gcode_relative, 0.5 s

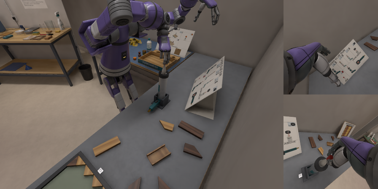R 402 21 1167, 0 1 -100, 70 -71 0, 10, tips 15 35 123, 24 59 125, 5 61 125, -10 43 56. L 464 321 1334, 0 0 -100, -100 0 0, 96, tips 15 12 123, 21 -106 124, 4 -106 125, -13 -107 122. Base. Camera 789 -593 1546, -52 53 -67, 74 68 -3

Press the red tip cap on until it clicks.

T1 G91 G1 X0.0 Y-0.1 Z-12.3 A0.0 B0.0 C0.0 S0.0
